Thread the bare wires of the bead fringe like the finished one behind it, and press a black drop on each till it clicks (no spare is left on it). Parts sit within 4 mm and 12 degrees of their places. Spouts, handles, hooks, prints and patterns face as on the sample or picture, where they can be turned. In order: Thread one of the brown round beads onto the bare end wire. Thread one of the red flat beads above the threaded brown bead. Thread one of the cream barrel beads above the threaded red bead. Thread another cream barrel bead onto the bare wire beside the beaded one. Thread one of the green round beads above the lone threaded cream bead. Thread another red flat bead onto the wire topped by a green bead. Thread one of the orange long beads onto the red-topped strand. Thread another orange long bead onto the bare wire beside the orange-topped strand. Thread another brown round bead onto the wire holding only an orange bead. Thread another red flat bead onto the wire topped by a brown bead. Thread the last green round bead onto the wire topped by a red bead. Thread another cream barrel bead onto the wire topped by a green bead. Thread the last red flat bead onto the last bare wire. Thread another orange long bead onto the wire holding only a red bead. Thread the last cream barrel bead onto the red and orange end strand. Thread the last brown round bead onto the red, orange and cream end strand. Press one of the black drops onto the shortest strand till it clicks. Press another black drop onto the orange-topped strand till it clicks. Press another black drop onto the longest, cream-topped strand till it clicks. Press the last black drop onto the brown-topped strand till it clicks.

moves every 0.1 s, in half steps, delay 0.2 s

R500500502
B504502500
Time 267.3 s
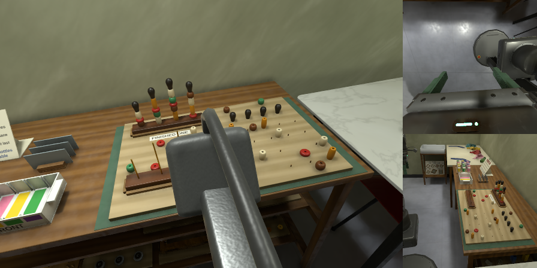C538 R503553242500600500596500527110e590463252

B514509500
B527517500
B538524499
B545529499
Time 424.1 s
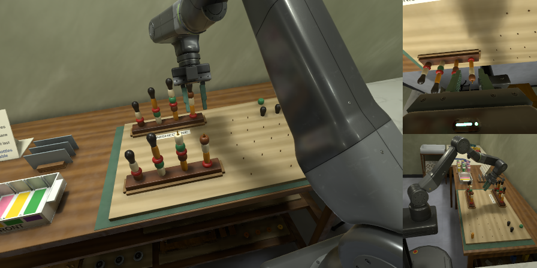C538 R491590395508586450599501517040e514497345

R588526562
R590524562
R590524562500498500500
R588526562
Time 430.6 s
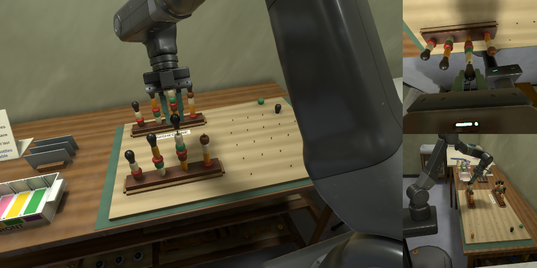C538 R476580365509587451598500518024e512484324

R503512497
R503510497
R502512498
R502514498
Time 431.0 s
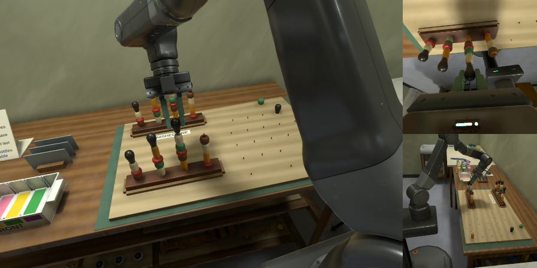C538 R476583364509587451598500518024e512484325

R502514498
R503518497
R503518497
hold
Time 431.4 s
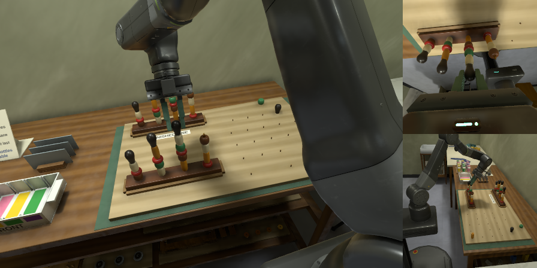C538 R476585364509587451598500518024e511485325

hold
hold
R502506500
R502500500500500498513
R502498500
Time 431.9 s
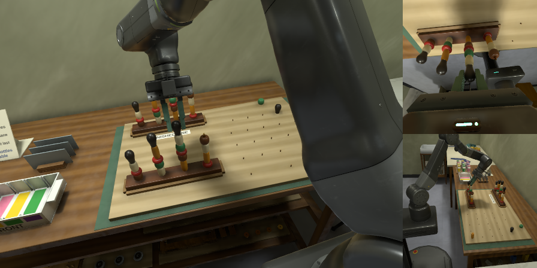C538 R476585364509587451598500518024e511485325

hold
hold
hold
hold
R500492502500500502503
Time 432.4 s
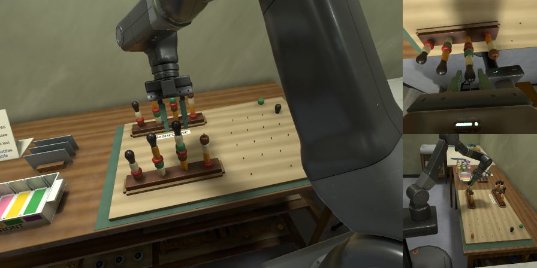C538 R476585365510586451598499518037e511485326

R498478511
R504468526
R512464542500502500500
R532476558
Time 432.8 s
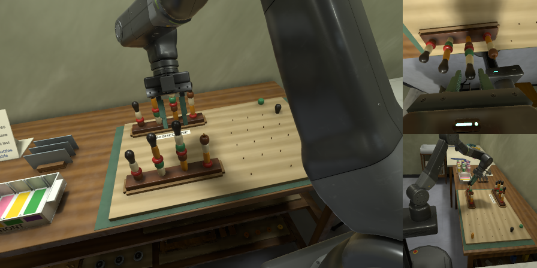C538 R475582366509587451598500518040e511485326

R556494567500498500500
R575512569500496500500
R585520567
R588526564502496500500
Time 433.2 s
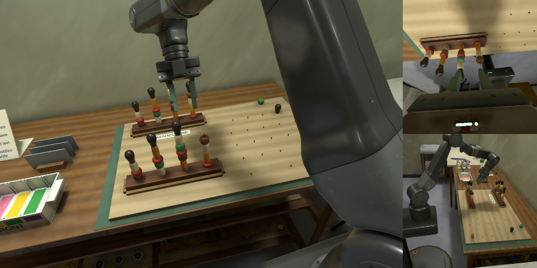C538 R484579380509586451598500518040e514487331

R588528564
R586528563500496500500
R586528563500494500500
R588530562
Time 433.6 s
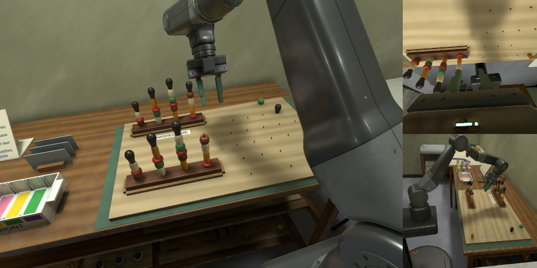C538 R503585394510587451598500521040e520492342

R588530562502496500500
R588530562502496500500
R585530561502496500500
R585530561500496500500
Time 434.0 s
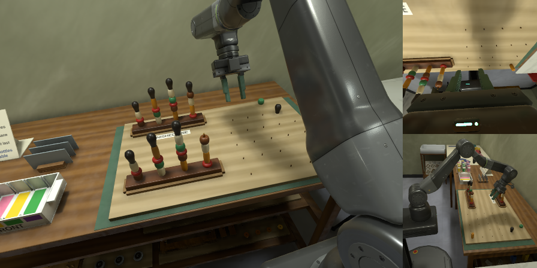C538 R522591408512587452597500524040e526499353

R585528561500496500500
R587530560502496500500
R585532561502494500500
R585534561
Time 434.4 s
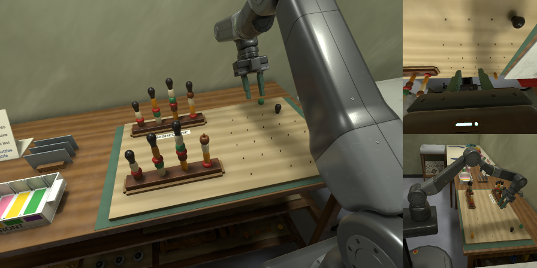C538 R541598422513587452596501527040e534509364

R583536561500496498500
R578542554500496498500
R568550546502496500500
R548548532
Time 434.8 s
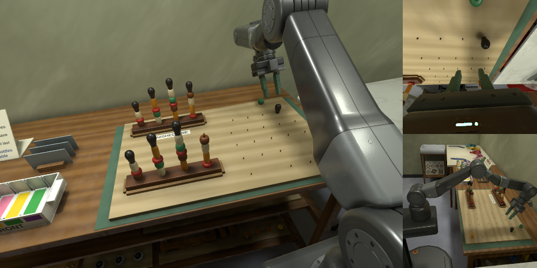C538 R560606436515586452595501530040e543525374

R524538515
R505524503
R500510498
hold
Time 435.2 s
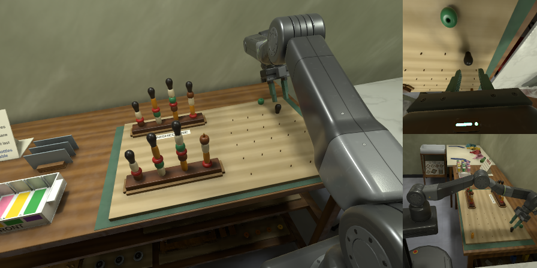C538 R568616442515587453595501531040e549539381

R500498498
hold
R498506498
R494522499
R494534499
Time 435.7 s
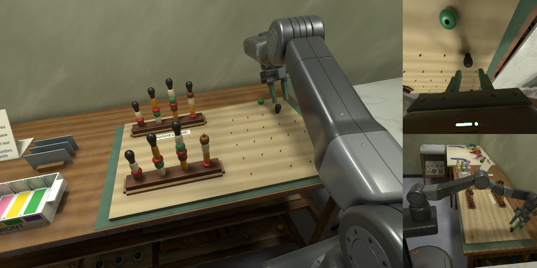C538 R568617442515587453595500531040e549540381

R498536498
R499530496
R499520496
R500508498500500500475
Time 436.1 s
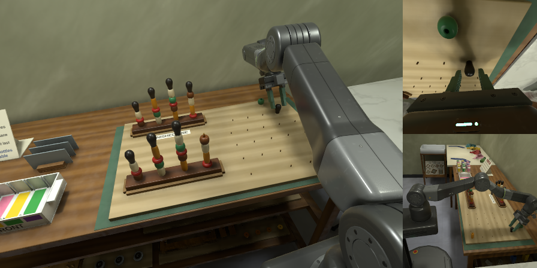C538 R568624442515587453595500531040e548544382

hold
hold
hold
hold
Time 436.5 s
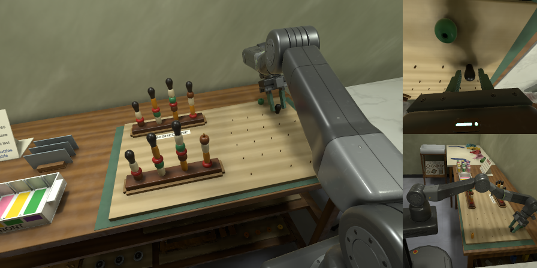C538 R568626442515587453595500531040e548546382

hold
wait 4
R497482497
R494464493
R476448477
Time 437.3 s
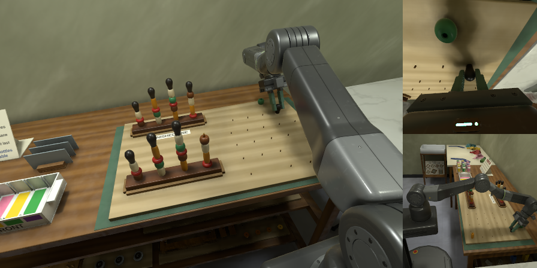C538 R568626442515587453595500531024e548546382

R455444457500502500500
R437446440500504500500
R429454430500504500500
R424460427500504500500
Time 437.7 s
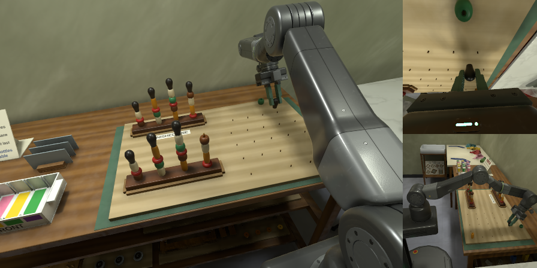C538 R561615436515587453595500530024e546533378

R422462425500504500500
R422466425498504500500
R424466427498504500500
R424466427500506500500
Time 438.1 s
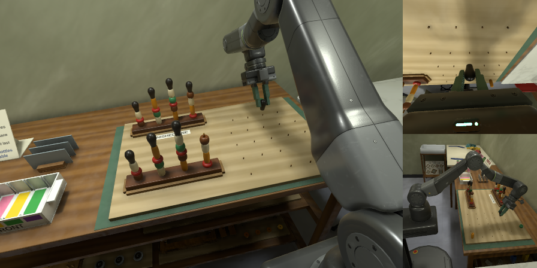C538 R544607420514587453596500527024e537514367

R422466425
R422468425498504500500
R424468427498504500500
R424468427500504502500
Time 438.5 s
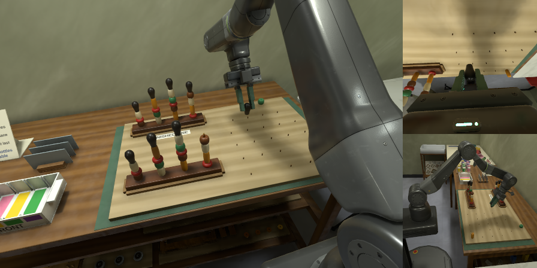C538 R527600404512587452597499524024e530501356

R424466425500506502500
R424466427
R425468429498504500500
R427470430498504500500
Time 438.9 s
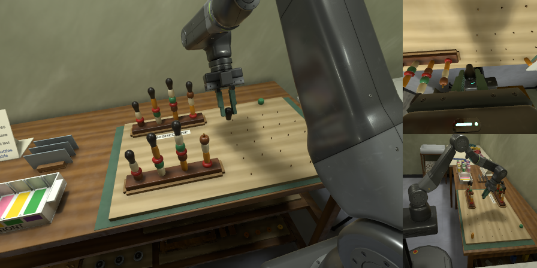C538 R510593389510587452598500521024e524491343

R436472436500504500500
R455480453
R473488471
R487492489498502502500
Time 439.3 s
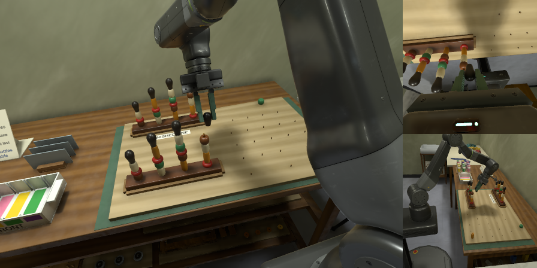C538 R495587375510587452598499519024e519485332

R497496497
hold
hold
hold
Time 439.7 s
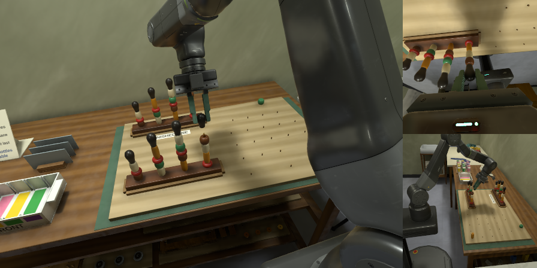C538 R492586372508587451598500518024e518484329

R505500485
R506502474500500498500
R506504474
R504506483
R504508491
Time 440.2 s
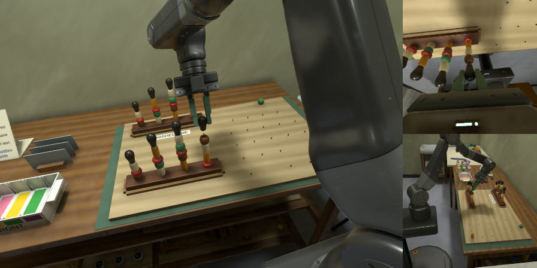C538 R493587369509587451598500518024e519483328

R503510497
R502512500
R502512498
R502514498
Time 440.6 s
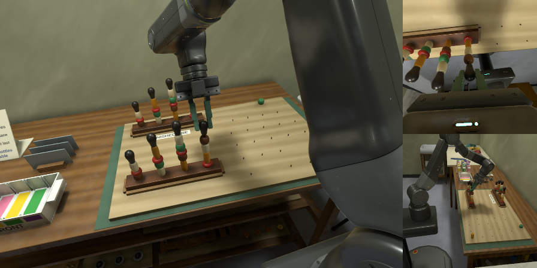C538 R493589367509587451598500518024e518483327

R502514498
R502514498
R502518498
hold
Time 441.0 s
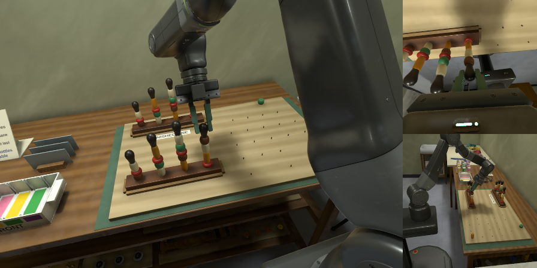C538 R493591367509587451598500518024e518483328

hold
hold
R502506498
R502500500502500500513
R502498500
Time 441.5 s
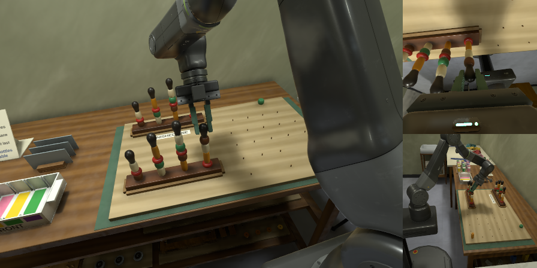C538 R493591367509586451598500518024e517484329

hold
hold
hold
hold
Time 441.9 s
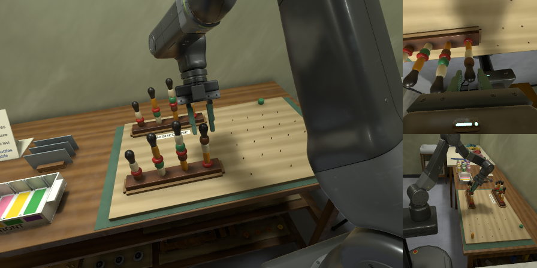C538 R493591368509587451598499518037e517484329

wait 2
R500494502
R499484506
R497470523498500502500
R494456544
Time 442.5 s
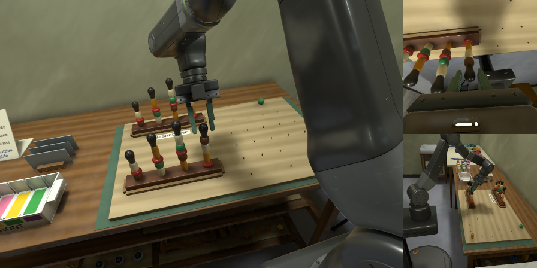C538 R493590368509587451598499518037e518484328

R491456559500500500533
R490462564
R492472555
R494484536
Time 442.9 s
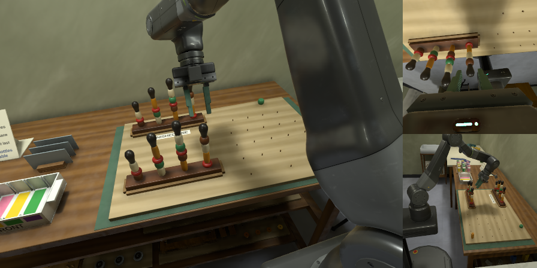C538 R491582379509587451598500518037e518485331

R498492517
R501496506
hold
hold
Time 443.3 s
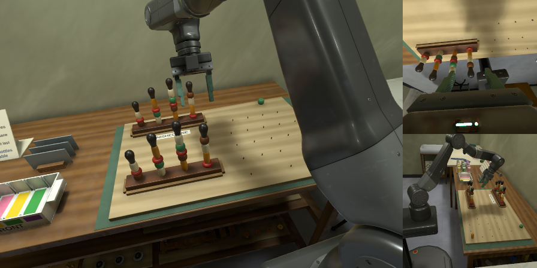C538 R490579386509587451598500518070e517489336

hold
hold
hold
hold
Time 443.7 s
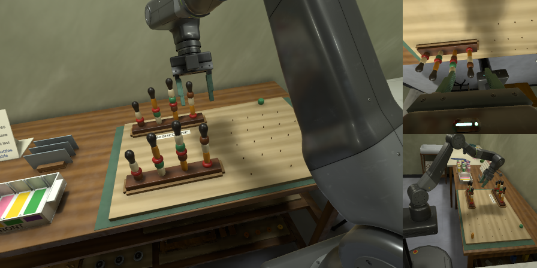C538 R490579386509587451598500518070e517489336

hold
hold
hold
hold
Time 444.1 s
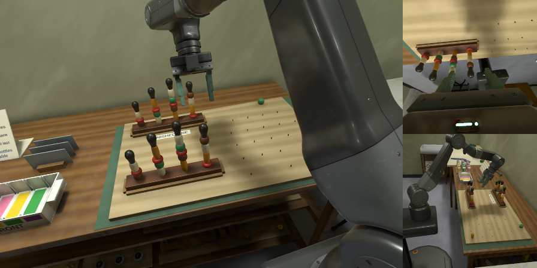C538 R490579386509587451598500518070e517489336

done
